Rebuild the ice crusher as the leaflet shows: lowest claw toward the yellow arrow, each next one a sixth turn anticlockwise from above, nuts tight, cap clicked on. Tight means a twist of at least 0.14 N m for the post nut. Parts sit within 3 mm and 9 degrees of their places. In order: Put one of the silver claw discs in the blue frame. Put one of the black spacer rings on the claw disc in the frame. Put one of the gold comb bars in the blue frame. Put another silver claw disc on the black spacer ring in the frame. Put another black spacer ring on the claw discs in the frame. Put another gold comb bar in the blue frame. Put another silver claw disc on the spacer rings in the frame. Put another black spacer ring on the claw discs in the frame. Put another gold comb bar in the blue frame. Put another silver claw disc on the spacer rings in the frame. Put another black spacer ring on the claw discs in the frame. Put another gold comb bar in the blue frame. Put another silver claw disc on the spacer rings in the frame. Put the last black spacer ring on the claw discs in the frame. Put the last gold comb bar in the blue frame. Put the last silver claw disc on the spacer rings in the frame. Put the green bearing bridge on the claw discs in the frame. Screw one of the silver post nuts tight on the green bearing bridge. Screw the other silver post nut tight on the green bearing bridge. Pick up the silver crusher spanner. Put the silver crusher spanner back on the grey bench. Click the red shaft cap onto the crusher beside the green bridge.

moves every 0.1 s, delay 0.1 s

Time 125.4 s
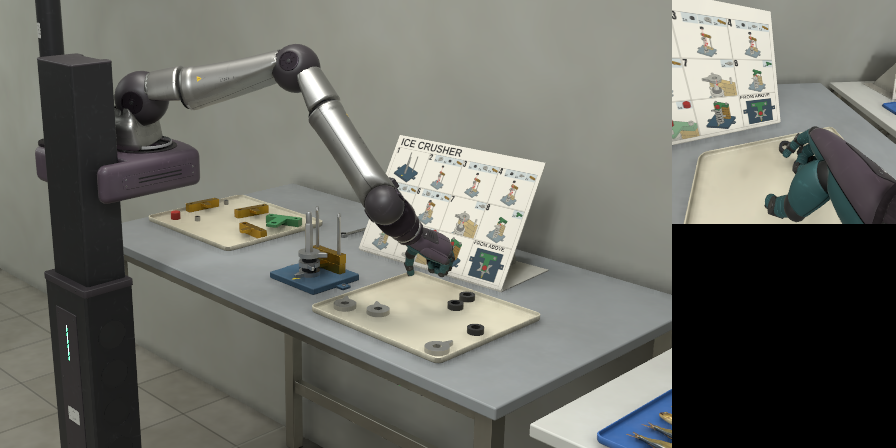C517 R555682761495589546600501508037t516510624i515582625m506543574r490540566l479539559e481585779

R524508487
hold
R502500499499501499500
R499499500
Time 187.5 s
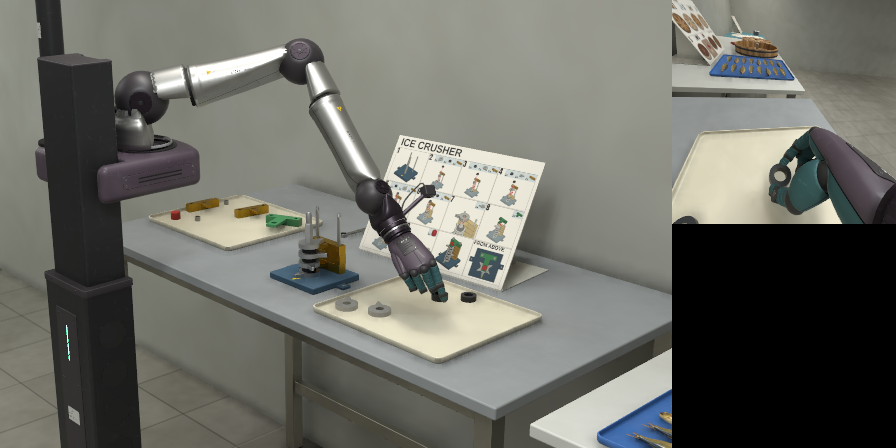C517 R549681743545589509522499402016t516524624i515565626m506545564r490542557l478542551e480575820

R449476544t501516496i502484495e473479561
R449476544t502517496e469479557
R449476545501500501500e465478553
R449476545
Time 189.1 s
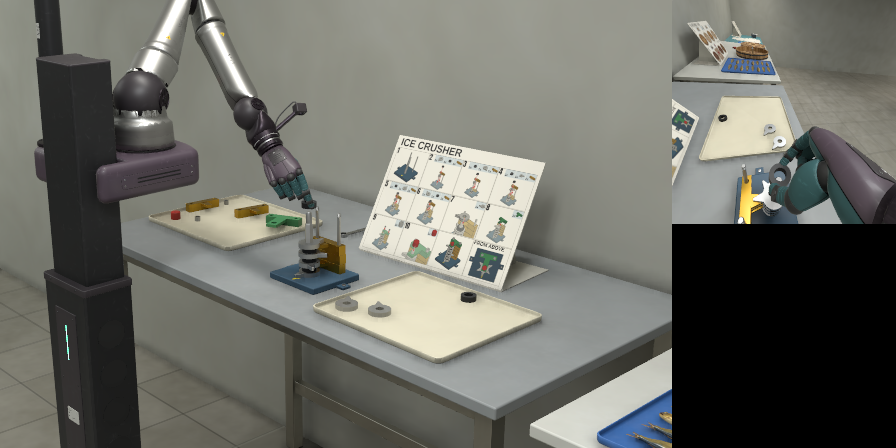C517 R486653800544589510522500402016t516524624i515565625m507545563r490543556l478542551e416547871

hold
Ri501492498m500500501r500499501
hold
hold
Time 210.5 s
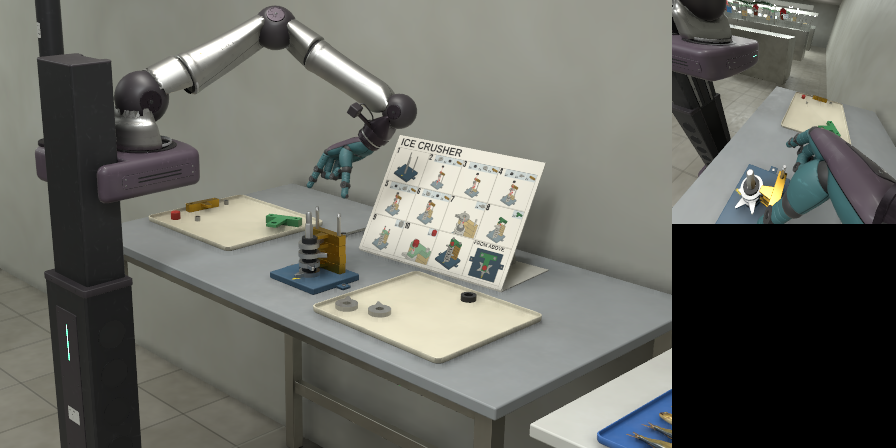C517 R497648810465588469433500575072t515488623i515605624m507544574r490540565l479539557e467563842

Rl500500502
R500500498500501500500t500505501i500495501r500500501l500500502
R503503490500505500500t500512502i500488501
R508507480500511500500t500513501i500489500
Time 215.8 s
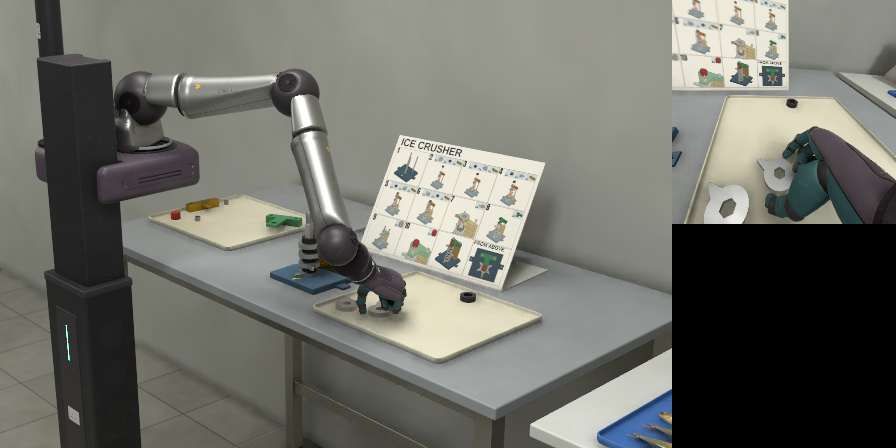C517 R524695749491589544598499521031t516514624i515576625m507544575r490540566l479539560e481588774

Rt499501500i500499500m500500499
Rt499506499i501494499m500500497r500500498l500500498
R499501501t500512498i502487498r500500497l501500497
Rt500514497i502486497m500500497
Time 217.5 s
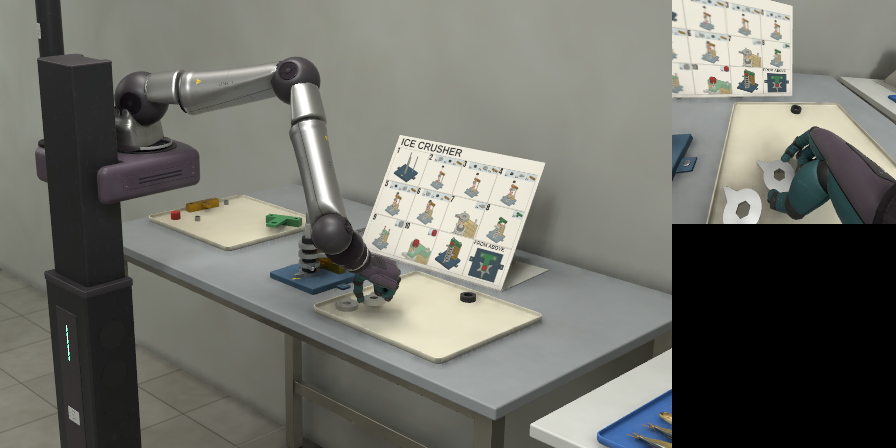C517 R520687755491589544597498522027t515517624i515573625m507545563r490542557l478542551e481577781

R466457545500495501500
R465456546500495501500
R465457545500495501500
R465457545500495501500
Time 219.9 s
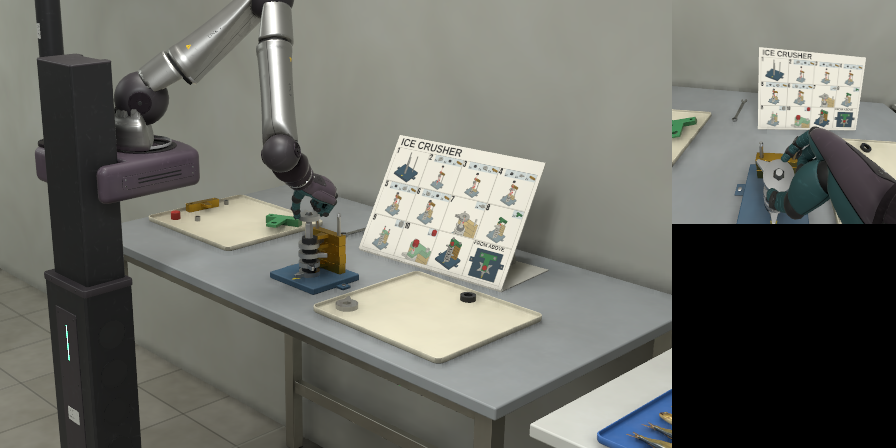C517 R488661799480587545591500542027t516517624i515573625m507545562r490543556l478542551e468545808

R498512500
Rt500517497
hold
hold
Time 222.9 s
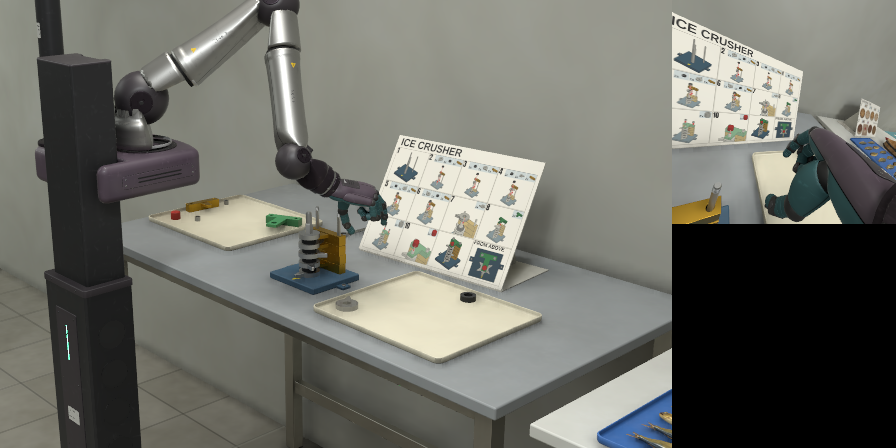C517 R524665786526594523596473503038t515510624i515583625m506543574r490540566l479539559e472552813

R564527475508516508500
R565526475514513513500
R565526473517512514500e517535453
R564525472516510512500e517544455
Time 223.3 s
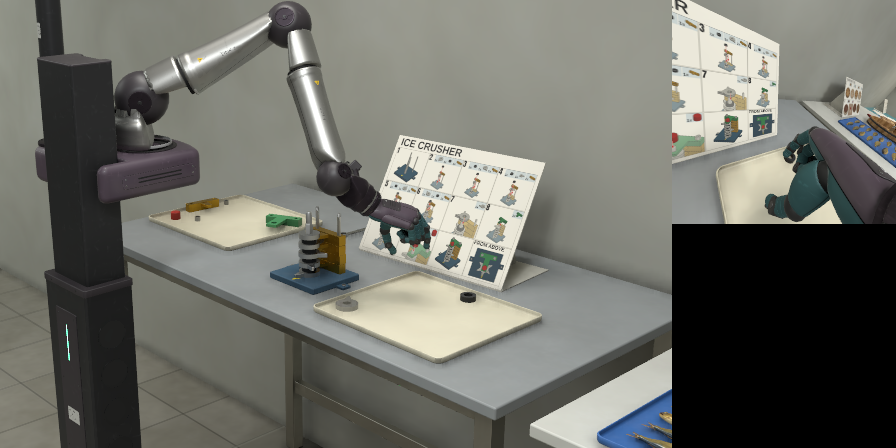C517 R550676777519593531597487481038t515510624i515583625m506543574r490540566l479539560e478562802

R561525472514509510500e516554462
R552521478510507506500
R539517483506506504500
R523509491
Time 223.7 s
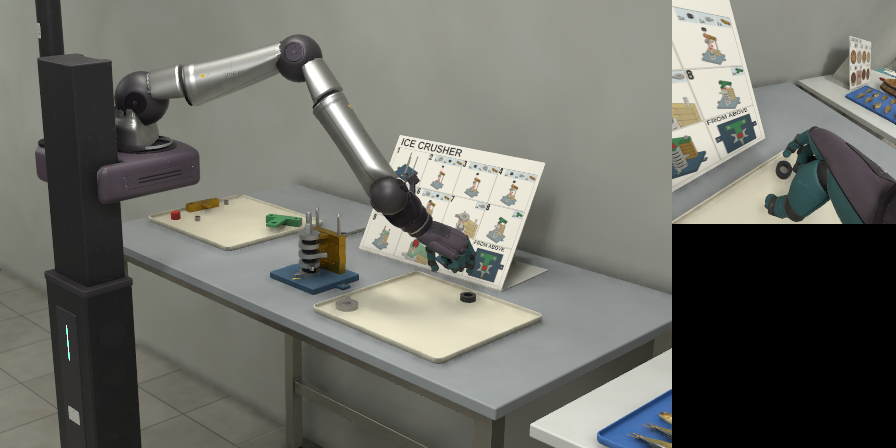C517 R567683769513590542596499472038t515510624i515583625m506543574r490540566l479539560e483579791

hold
hold
hold
hold
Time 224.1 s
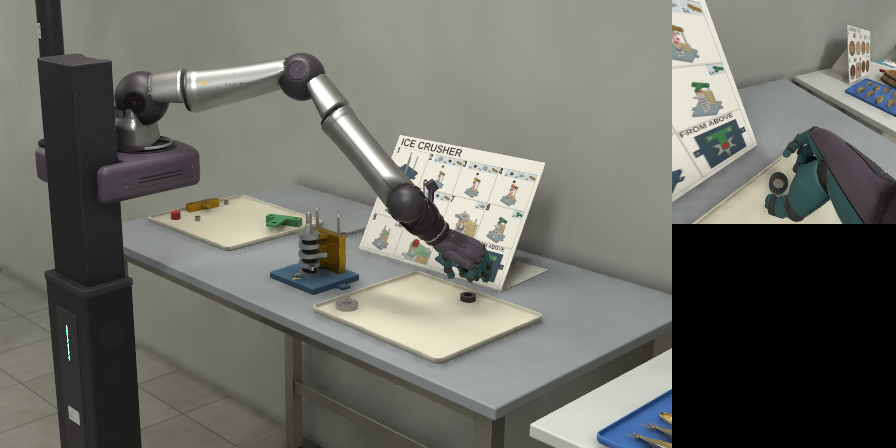C517 R572685768513589543595500470038t515510624i515583625m506543574r490540566l479539560e483583790

R500509498
R501518497
R500524497
R500523499500500499500
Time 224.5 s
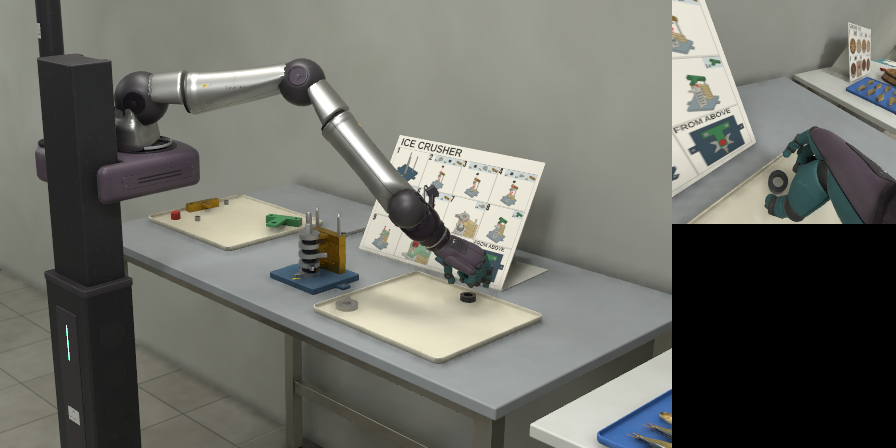C517 R572691767513589543595500470038t515510624i515583625m506543574r490540566l479539560e484587789

R499518500
R499512500
R499505500
hold
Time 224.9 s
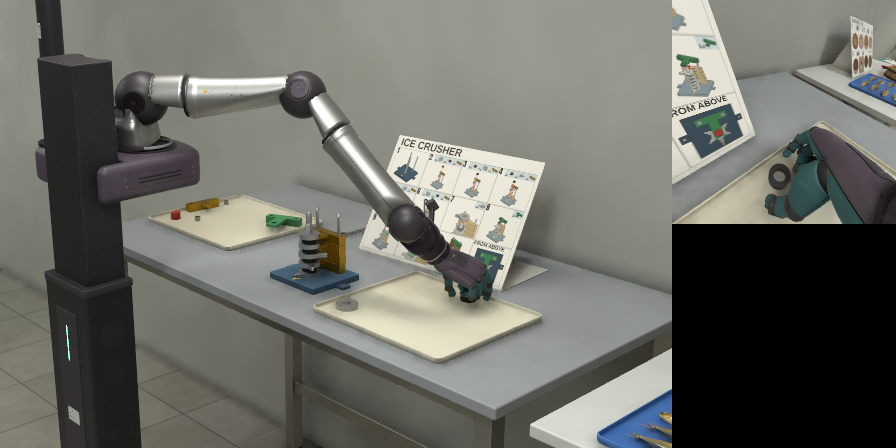C517 R573695767514589543595500470038t515510624i515583625m506543574r490540566l479539560e484592787

hold
Rt499506500i500494500
Rt499512500i500488500
Ri500488500
Rt499511500i500488500
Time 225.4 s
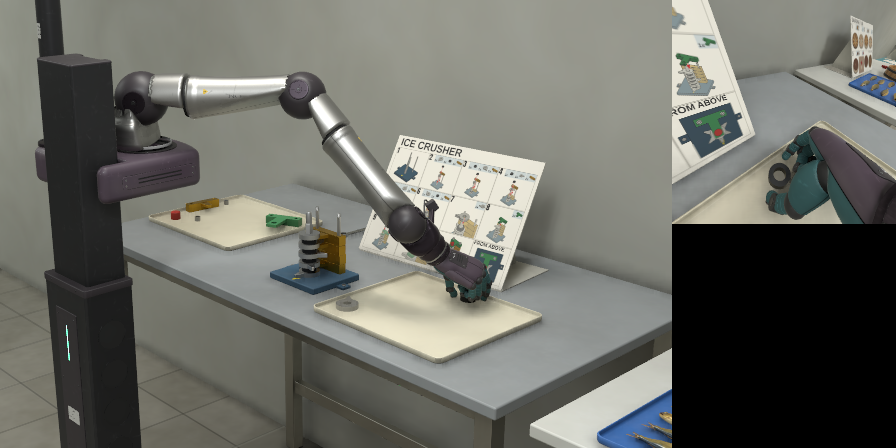C517 R572695767514589543595500470025t516519624i515573625m506543574r490540566l479539560e484592787

Rt499509500i500489500
Rt499509500i500494500
Rt499500499
Rt500506498i501491497m500500499r500500499l500500499
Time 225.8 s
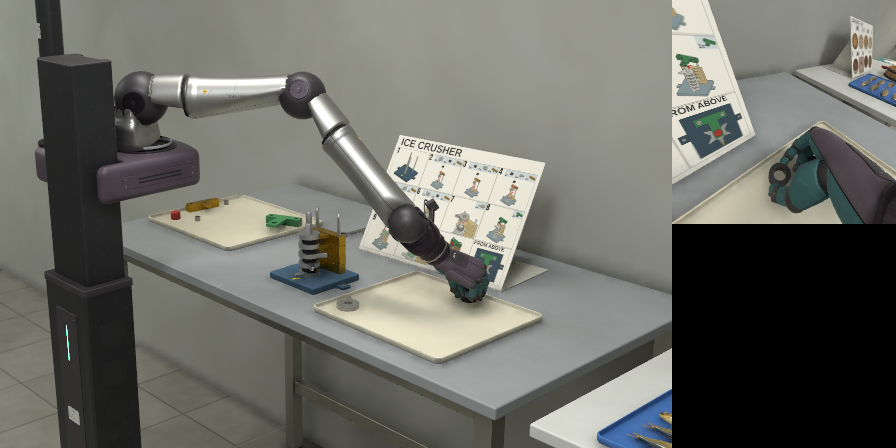C517 R573695767514589543595500470017t516524625i515568626m507543574r490540566l479539560e484592787

Rt500511497i502485496m500500497r500500497l500500497
Rt501515496i502485495
Rt501517496i503485496m500500497r500500497
Rm500500497r500500497l501501498
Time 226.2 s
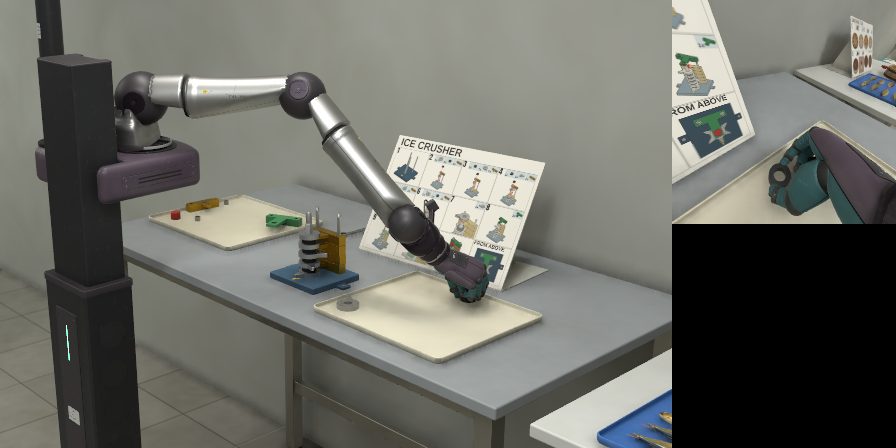C517 R572695767514589543595500470016t516523624i516565625m507544571r490540563l479539557e484592787

Rt501516497i502485496m500500497l501501498
Rm500500497r500500497l501501498
Rm500500497r500500497l500500498
hold
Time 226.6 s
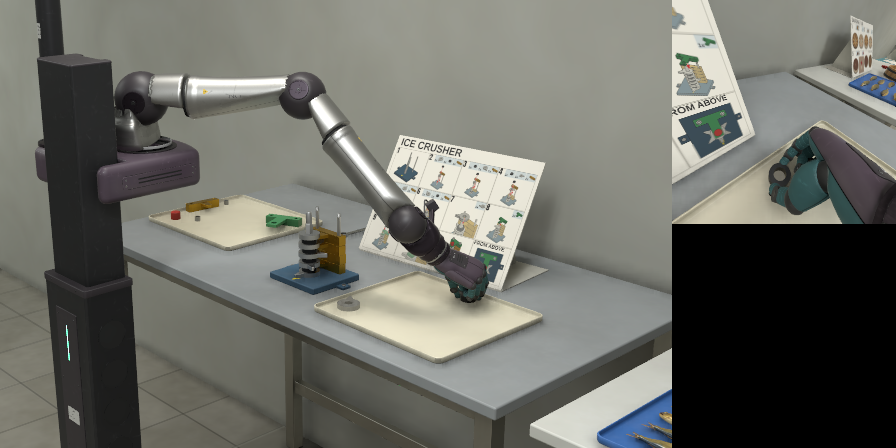C517 R573695767514589543595500470016t516524624i515566625m507544567r490540559l479540554e484592787

R497499500m500500497r500501497l500500498
R493492502
R485483505500499500500
R471473511500496500500t501511498i502489497m500501498r499501499l500501499
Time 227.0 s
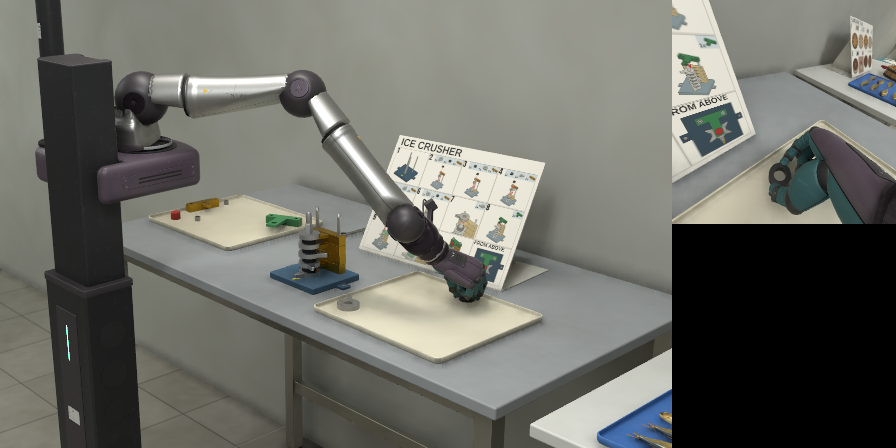C517 R571693767513589543596500470016t516524624i515566625m507544564r490541557l479541552e484589788

R457469516500493500500t500506498i501493498
R445468520500491500500t500507498i501492498m500501499r499502499
R439467523500489500500t501510498i501490498
R436467524501487500500t502512498i502489497
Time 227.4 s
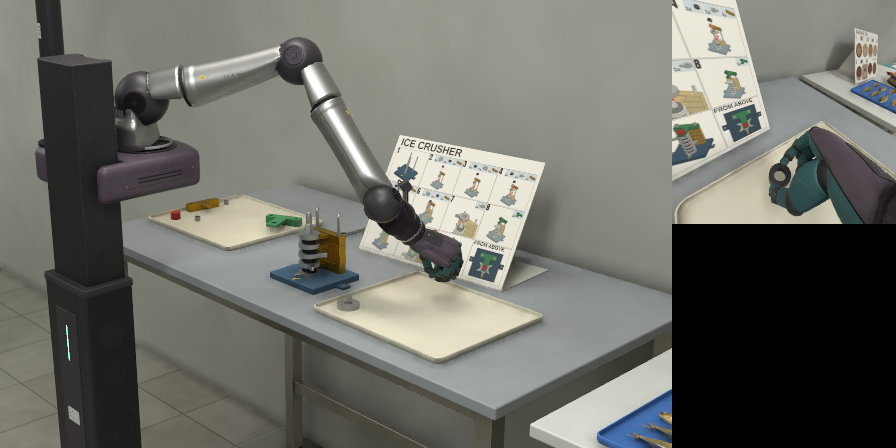C517 R554683774510589544598499479017t515523624i515566625m507545563r490543556l478542551e480570792

R435466524501485500500t502513498i502487497
R435467524501485501500t501514497i502486496
R436467524500484501500t501516496i502484495
R436467525500484501500
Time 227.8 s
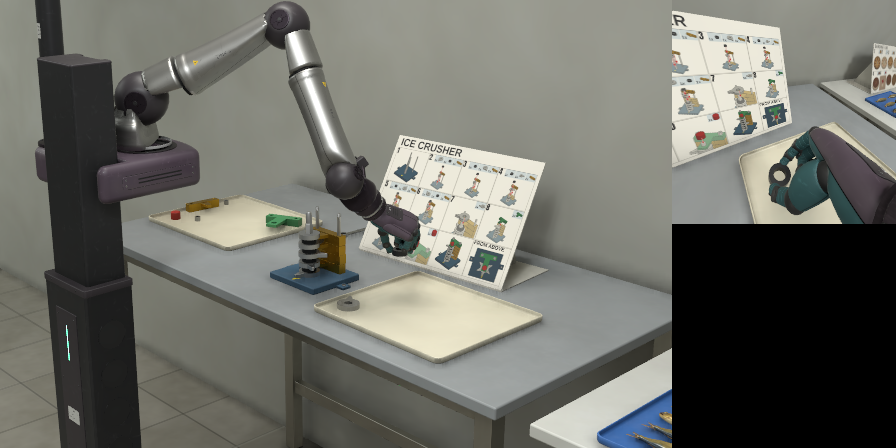C517 R531671782502589545600499496016t516524624i515566625m507545563r490543556l478542551e473553795

R435466525500484501500
R435466524501485501500
R435467524501485501500
R436468524501486500500
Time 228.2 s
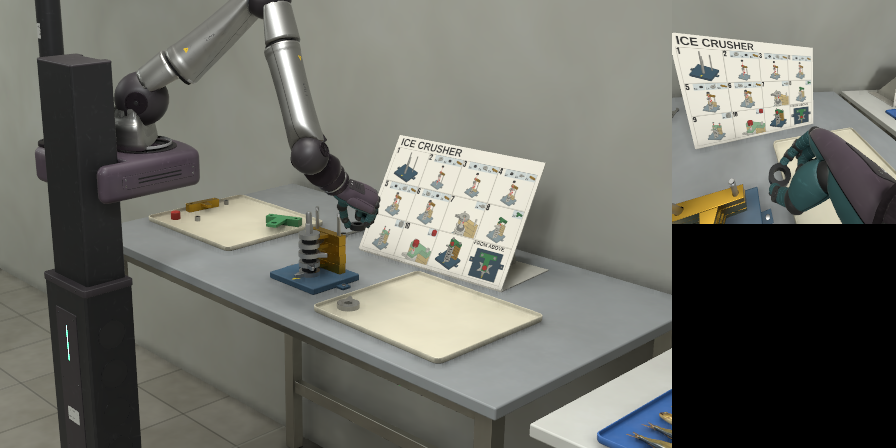C517 R508659791494589544599500515016t516524624i515566625m507545563r490543556l478542551e463538799

R438471523500487500500
R448482519500489501500
R460495514500491501500
R477502508501494501500
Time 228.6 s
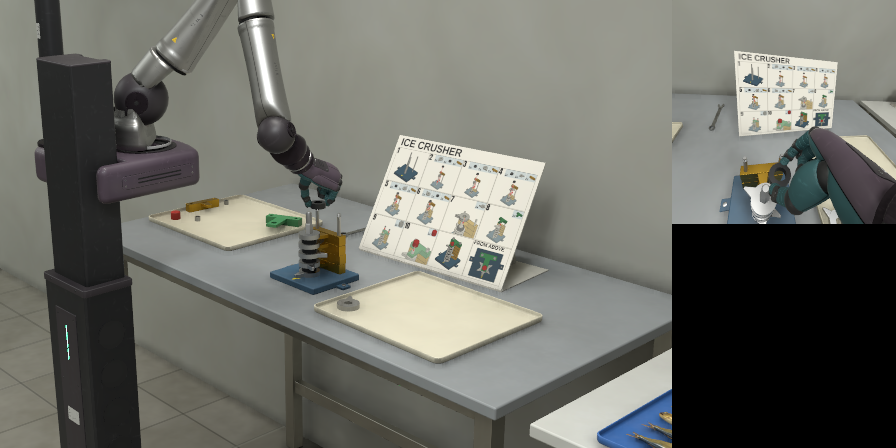C517 R489652798488590543596500528016t516524624i515566625m507545563r490543556l478542551e454529801

Rt501513497i502487496l500500499
Rt501508499i501492498
Rt501506499i501493498
Rm500500501r500500501l501500501
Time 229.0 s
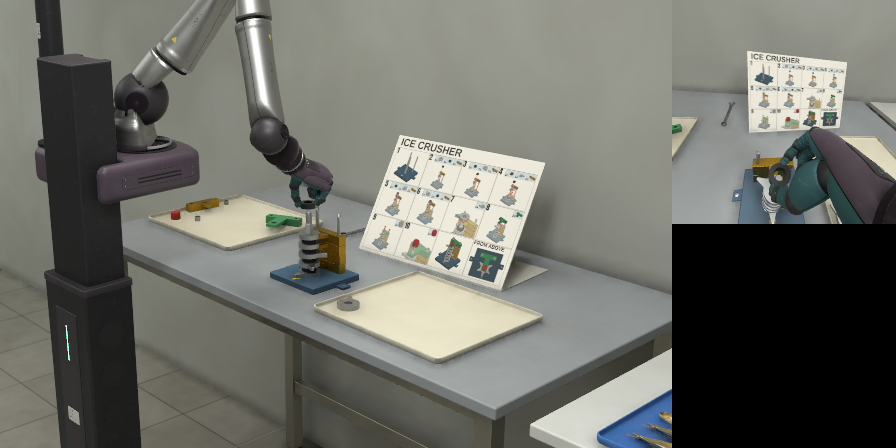C517 R487653799486589543595500530017t516523624i515566625m507545563r490543556l478542551e454529800

R499500500
R500503500t501508499
R501506500
R501510500
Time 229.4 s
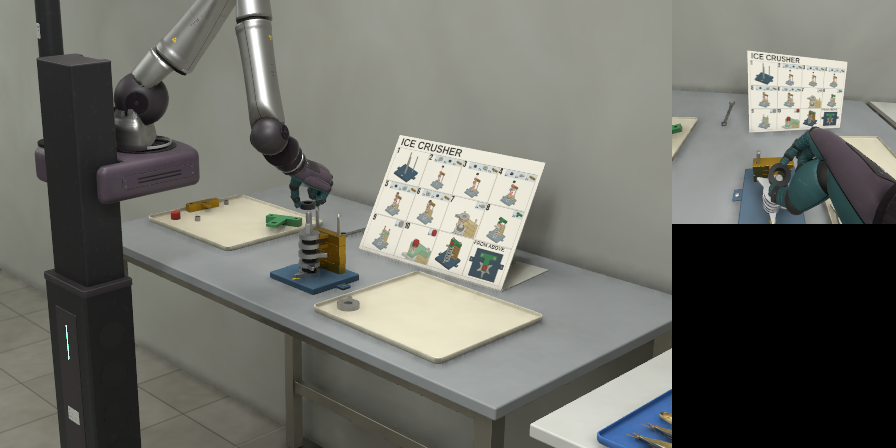C517 R487654800486589543595500530017t516523625i515566625m507545564r490543557l478542552e455530800

R500511500
R499514500
R499517500
R499519500
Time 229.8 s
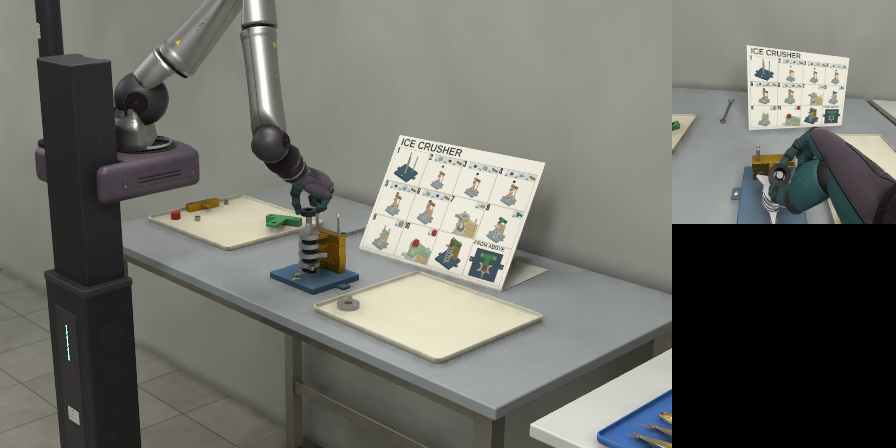C517 R487659800486589543595500530017t516523625i515566625m507545564r490543557l478542552e459534799

R499519500
R499516500
R499513500
R499511500
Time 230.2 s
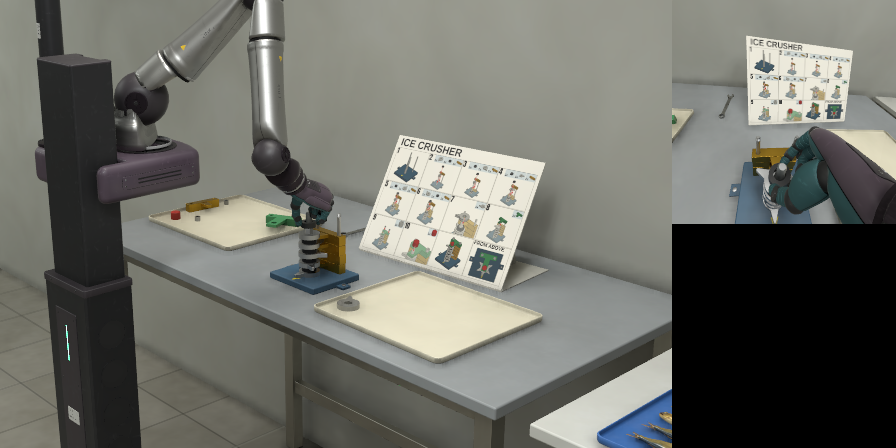C517 R487665800486589543595500530017t516523625i515566625m507545564r490543557l478542552e464539798

R499510499
R499507499
hold
hold
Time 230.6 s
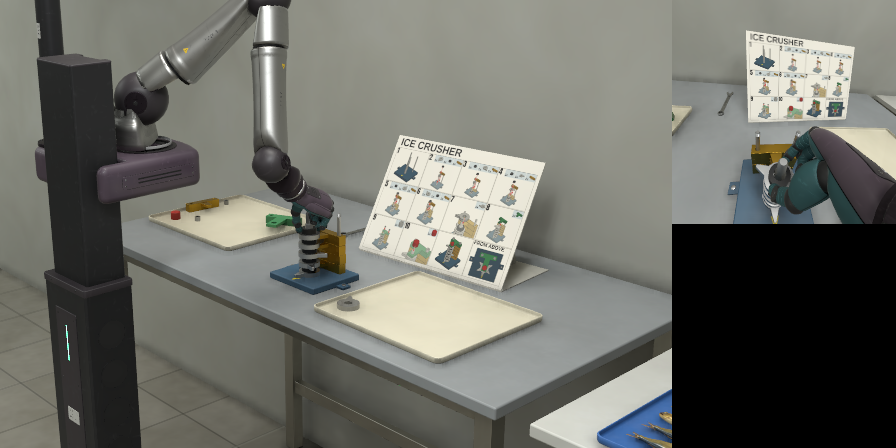C517 R487668800486589543595500530017t516523625i515566625m507545564r490543557l478542552e466542797

R499500500t500506499i501494499
R499499500t500502500i500498500
R499499500499500500500t500499500i500501500
R499497500t500497500i500503500
R499491500t500495500i500505500
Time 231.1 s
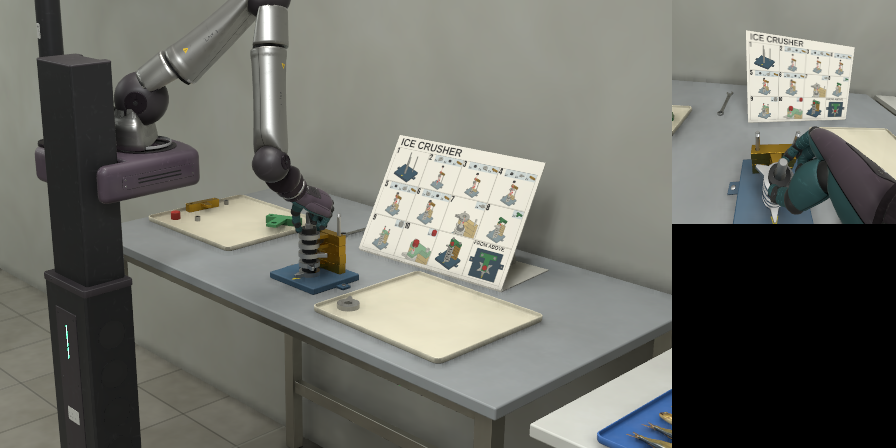C517 R487667800486589543595500530020t516521625i515568625m507545564r490543557l478542552e466541797

R498482500t499493500i500509500m500499505r500500502l500500502
R498469500t499496500i500507500m500499507r501497504l500499503
R499458500t499499500m500499507r500499504
R499456500m499500505l501497504
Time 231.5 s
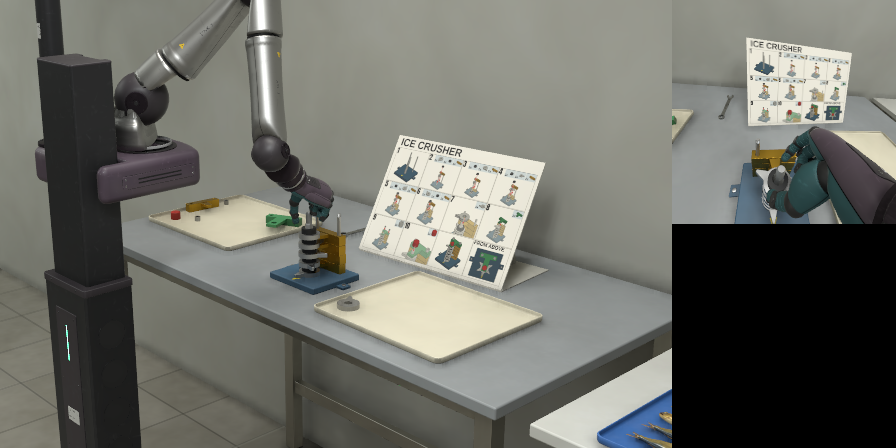C517 R487658800487589543595500530029t515516625i515576625m507544570r490541561l478541554e459533800

R499462500m499500504r500500502
R499476500r500500502l501499503
R499489500r500500502l500500502
Rr500500502
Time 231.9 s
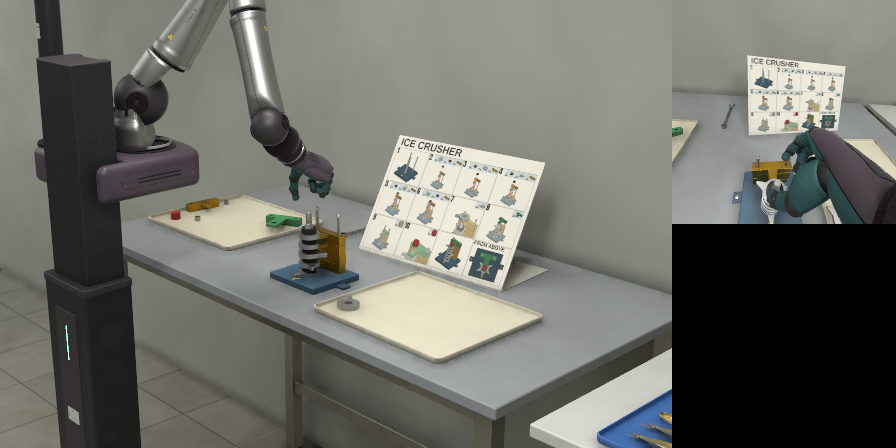C517 R487648800487590542595500530028t515517625i515577625m506543574r490541563l479539558e450526802

Rr500500502l500500502
hold
R500500501t500495500i500505500r500499501
R502501510499496500500t500483500i500517500r500499501
R503502522498491499500t500476499i500523500
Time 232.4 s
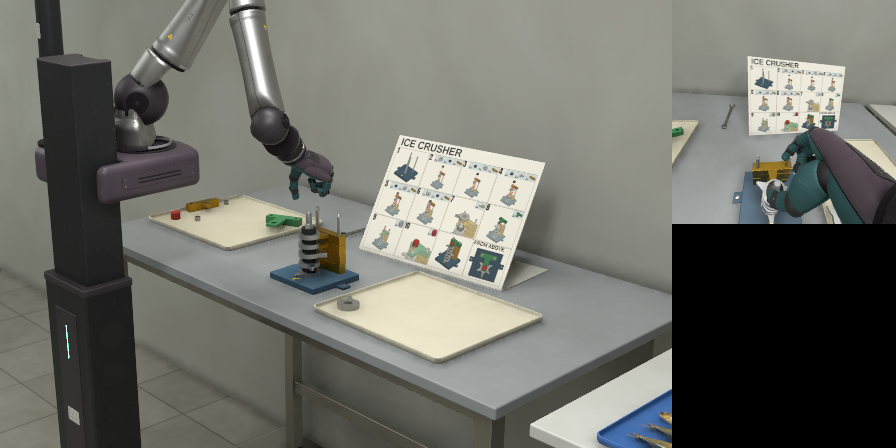C517 R487648800486589543595500531032t515514625i515579626m506543574r490541565l479539560e450526802

R502504539497484498500t500478498i500519499
R499507553496477496500t500486498i500513498
R492509563494471494500
R485511566494468493500
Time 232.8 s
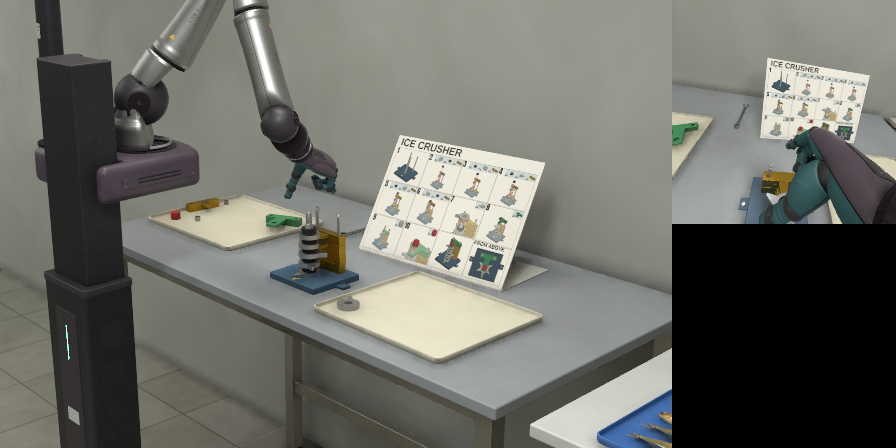C517 R488650814481592535587499550069t515489623i515603625m506544574r490540566l479539560e450526809

R479511564494466491500t500499500
R476511559495465491500
R474510555497465490500
R473509551498465490500
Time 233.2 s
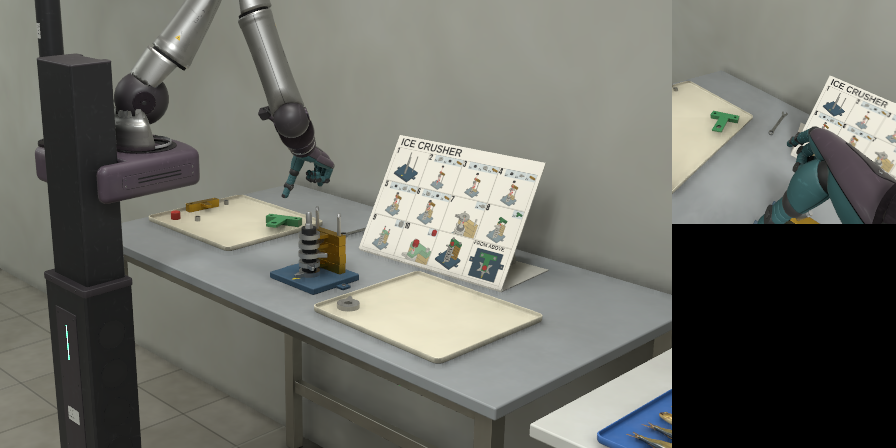C517 R481655836479596519558497581072t515488623i515605624m506544574r490540566l479539560e448527818

R472509549499465489500
R472509547500465489500
R472510545501465490500
R472510544502465490500
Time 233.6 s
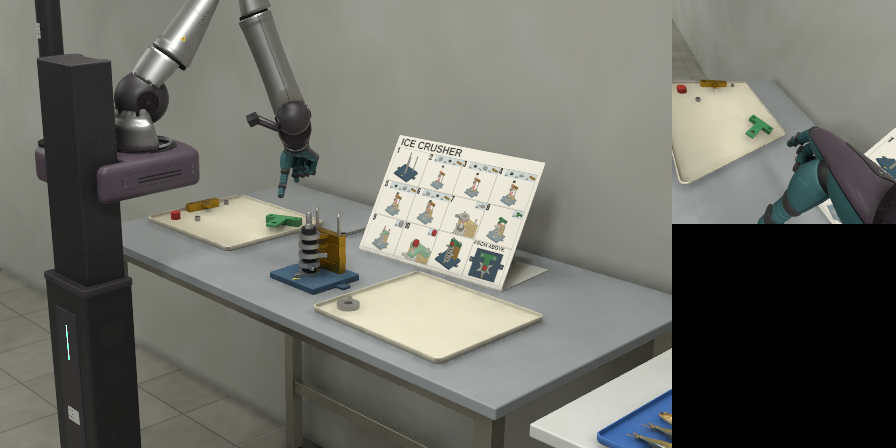C517 R472658853485598510518493598072t515488623i515605624m506544574r490540566l479539560e447529826

R472509542503464491500
R471509542503464492500
R471509541504464492500
R471510541504464493500
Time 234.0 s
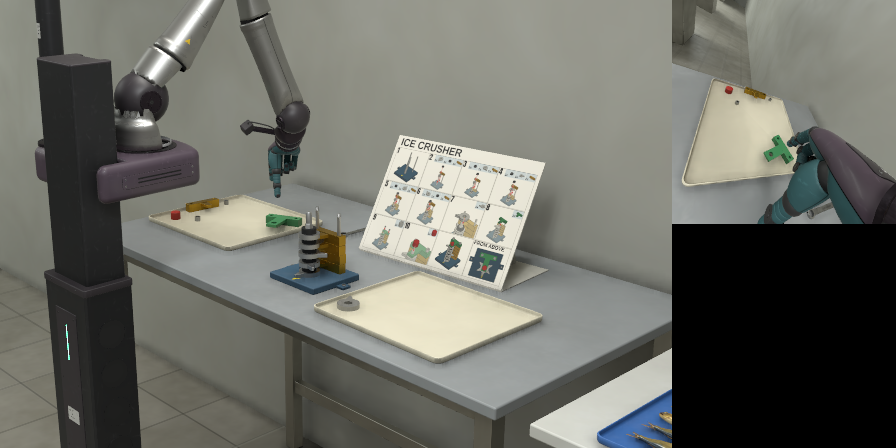C517 R461662871493599508467491594072t515488623i515605624m506544574r490540566l479539560e446532835

R471510540504464493500
R470510540504464494500
R470509540504464494500
R470510540504464495500
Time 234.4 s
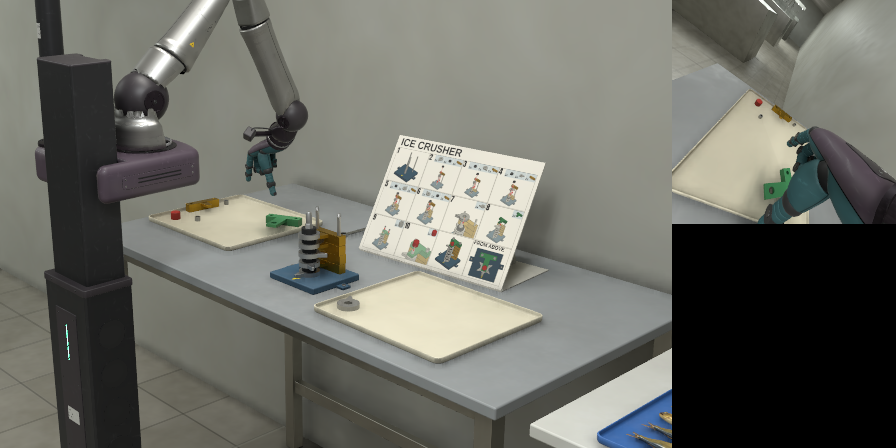C517 R452666884497599510433491574072t515488623i515605624m506544574r490540566l479539560e444537845

R470510541504464495500
R469510541504464496500
R468510542504463496500
R467510542504463496500
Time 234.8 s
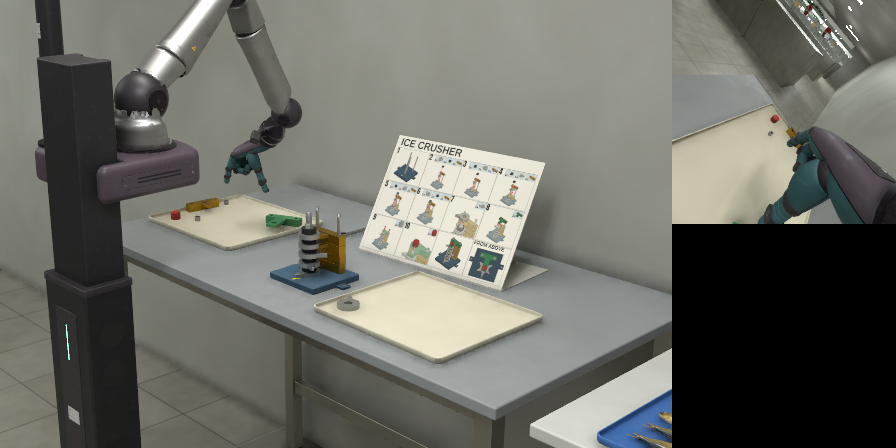C517 R440670901497599514405493531072t515488623i515605624m506544574r490540566l479539560e439544857

R466511544504464496500
R465511545505464497500
R463512547505464498500e479534533
R462513548506464498500e478538532
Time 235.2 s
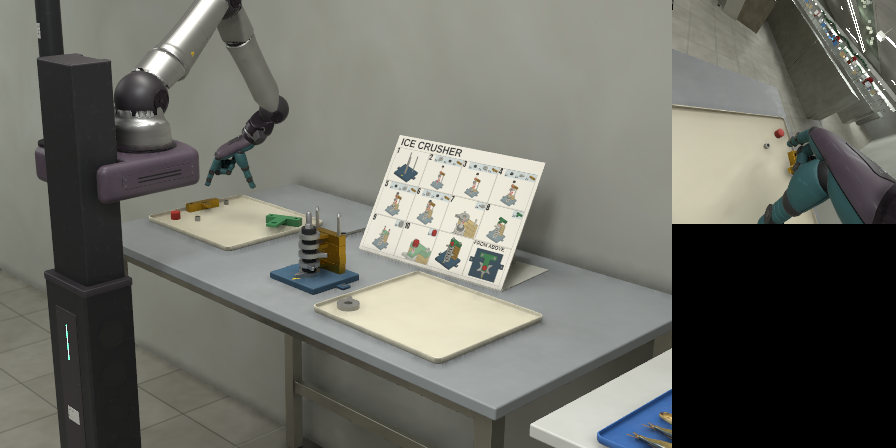C517 R429674915495598517400496492072t515488623i515605624m506544574r490540566l479539560e431554870

R461514550506465499500e472543533
R461514550506467500500e465549534
R467517541505472501500e467550529
R475519530504478501500e472547522
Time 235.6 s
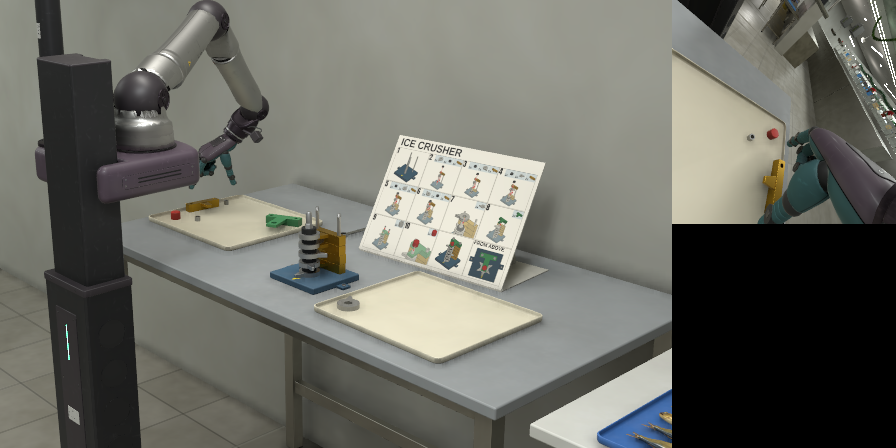C517 R415679934488597520413499451072t515488623i515605624m506544574r490540566l479539560e420570881

R487514515503487501500e483532513
R495507506
R499501500501499500500
hold
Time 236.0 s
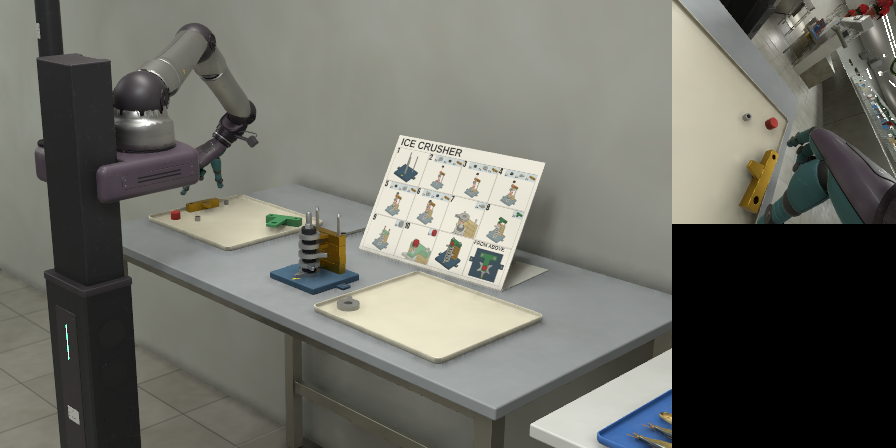C517 R410684940484597520422500438072t515488623i515605624m506544574r490540566l479539560e416578884

hold
R500499499
hold
hold
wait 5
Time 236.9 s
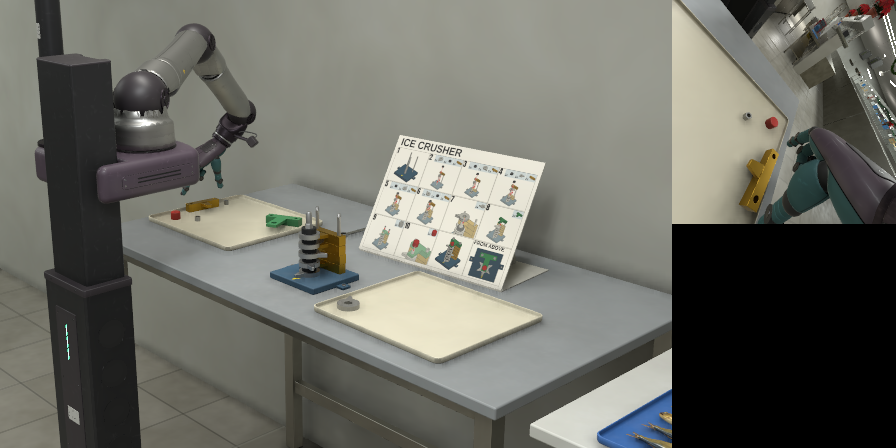C517 R410684940484597520422500438072t515488623i515605624m506544574r490540566l479539560e416578884

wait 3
R500508498
R501517498
R501523498
R501522499
R500518499
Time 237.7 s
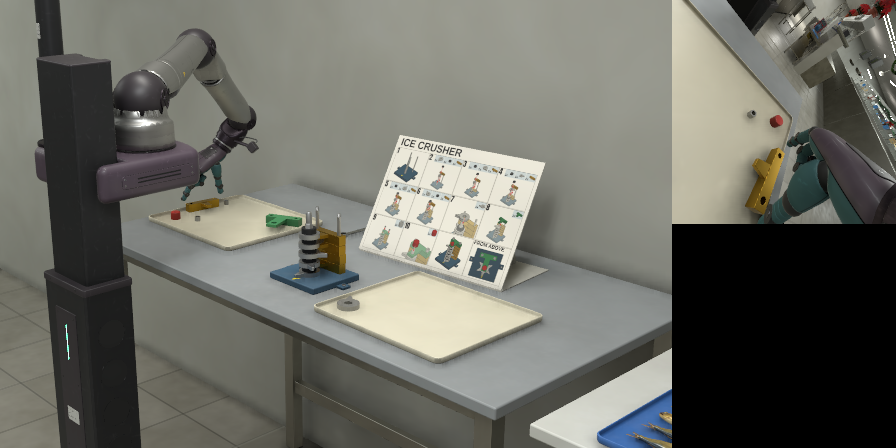C517 R410690940484597520422500438072t515488623i515605624m506544574r490540566l479539560e416584885

R500512499
R500506499
hold
hold
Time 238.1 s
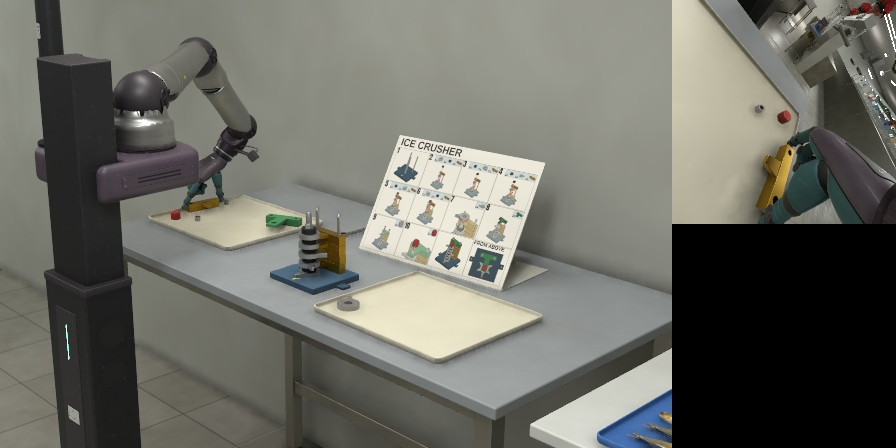C517 R410694940484597520422500438072t515487623i515605624m506544574r490540566l479539560e417587886

R499499498
hold
hold
hold
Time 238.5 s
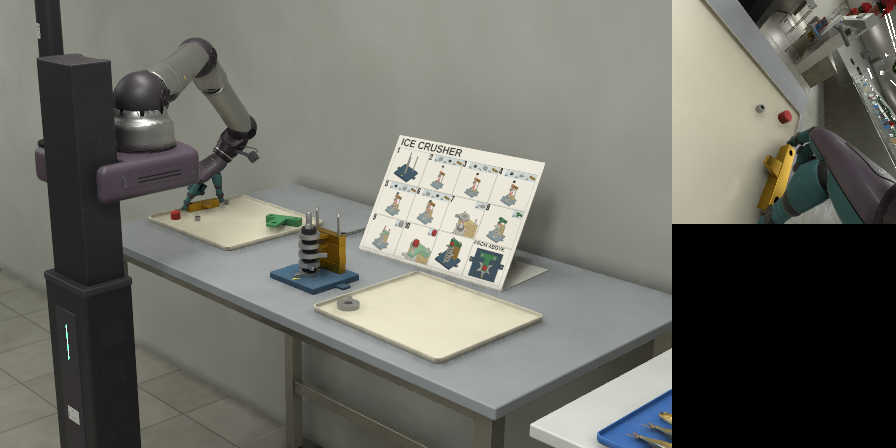C517 R410694940484597520422500438072t515487623i515605624m506544574r490540566l479539560e416586886

hold
R501499498
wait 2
R500499498
R500499498
hold
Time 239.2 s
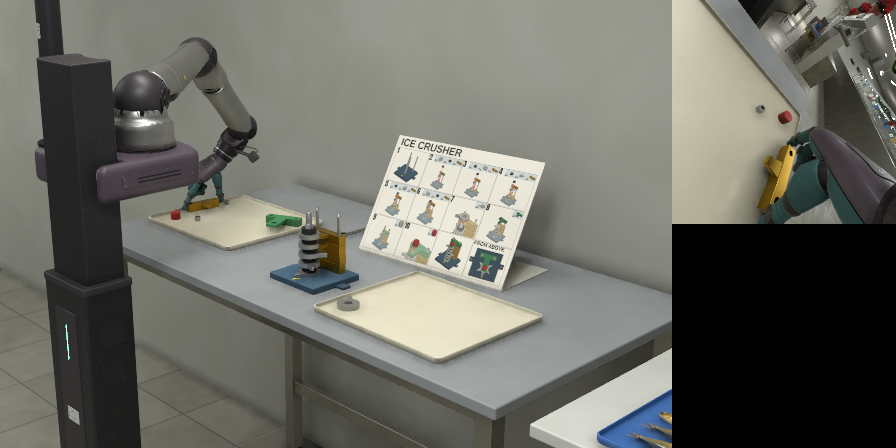C517 R410694939484597520422500438072t515487623i515605624m506544574r490540566l479539560e417586886

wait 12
Rt500512502i500490502
hold
Rt500504501i500493501
Rt501513504i500488503m500500499r500500499l500501499
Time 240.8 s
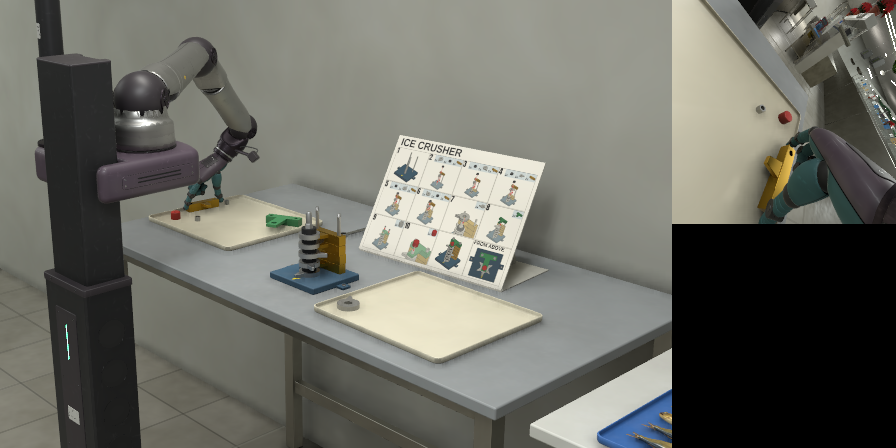C517 R410694939484597521422500438068t514489622i515602624m506544574r490540566l479539560e417586886

Rt502524506i501476504m500500497r500500497l501500497
Rt502535505i501465503
Rm500500497r500500497l501500497
Rm501500497r500500497l501500497
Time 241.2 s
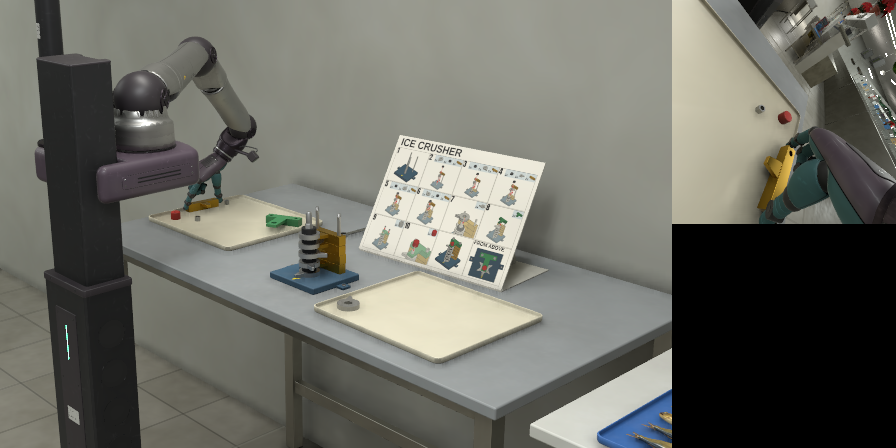C517 R410694940484597521422500438065t514492624i514600625m506544571r490540563l479539557e416586886

Ri502466502m501500497
Rm500500497r500500497l500500498
Rm500500497l500500498
Rm500500497r500501497l500501498
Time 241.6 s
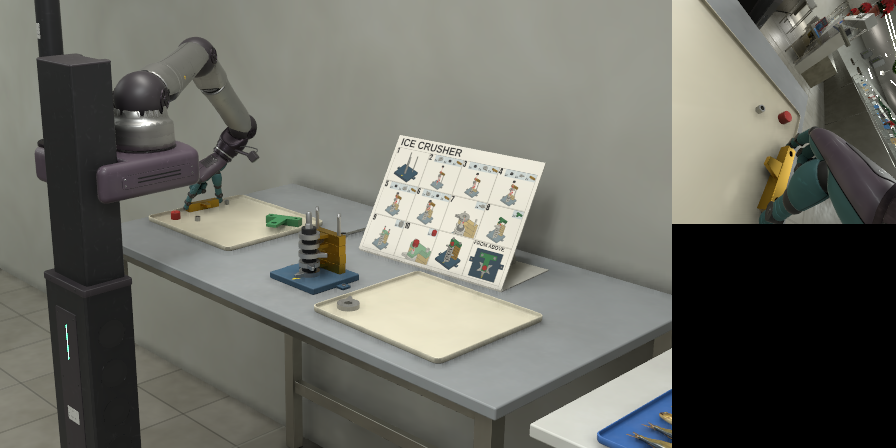C517 R410694940484597520422500438065t514492624i514600625m506544567r490540559l479539554e417586886

R502496496
R505489491500501500500m500500497l500501499
R512482481500503500500m500501498r499501498l500501499
R520477468501507500500
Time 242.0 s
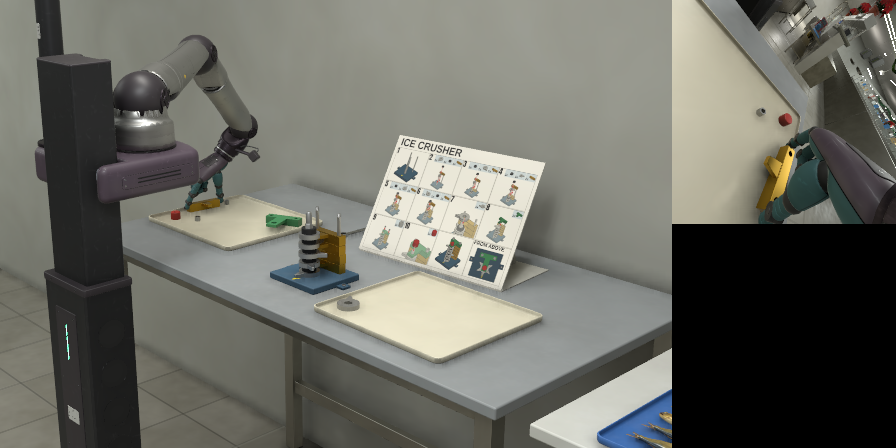C517 R412692937484597520421500439065t515492624i515600625m507544564r490541557l479540552e417582885

R529476454500511500500e519451483
R535477445500513500500t500533503m500501499r500502499l500501499e525451478
R537478442500515500500e527453474
R538479440500517500500
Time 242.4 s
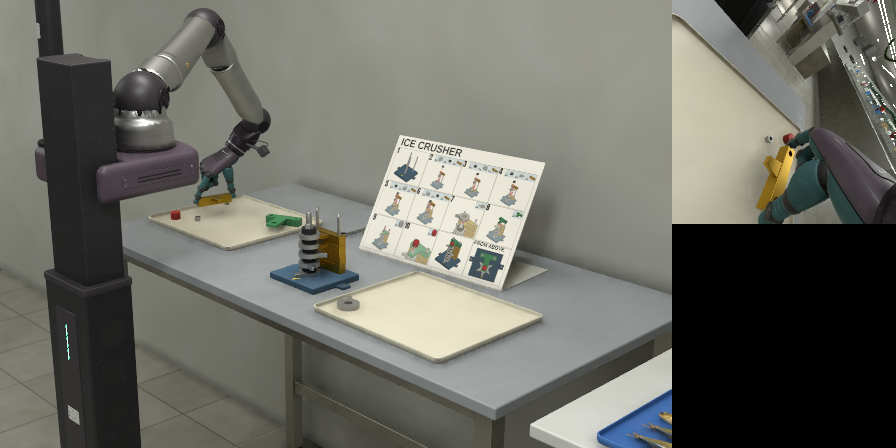C517 R423684920487596523413500451065t515492624i515600625m507545563r490543556l478542551e425564878

R538479440500518500500
R538479439499519500500
R538479440499520500500
R537479440500521500500
